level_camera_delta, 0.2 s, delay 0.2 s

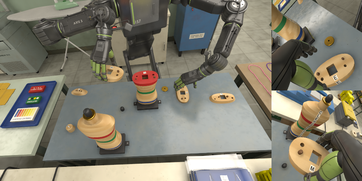R -169 417 449, -1 100 0, -35 0 -94, 78, tips 15 2 125, 21 95 126, 4 96 126, -12 94 122, -28 93 108. L 222 649 515, -1 100 0, 99 1 -11, 95, tips 15 8 124, 21 -102 126, 4 -102 125, -13 -102 122, -28 -101 104. Base. Camera 738, -9 78 61, 99 11 0

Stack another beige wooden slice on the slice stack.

R606504520500464499486t501528499i500483501m500493500r501496500 L500500500500500500499t500500500i500500500m500500500r500500500l500500500 B500500500
